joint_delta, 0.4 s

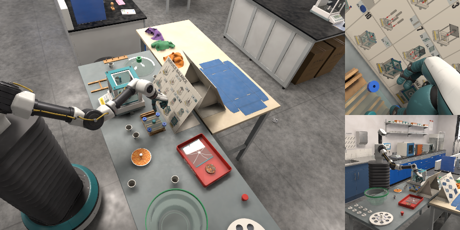R joints 30 40 62 19 -69 11, 491 -618 131, -18 -9 -98, 86 -50 -11, 38, tips 15 20 125, 24 74 125, 6 73 125, -10 40 66, -21 39 60. Torso joints 443. Base. Camera -341 -912 1123, 63 16 -76, 31 -95 6

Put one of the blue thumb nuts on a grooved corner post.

R465464471440612715499t500500500r500500500l500500500 B500500500
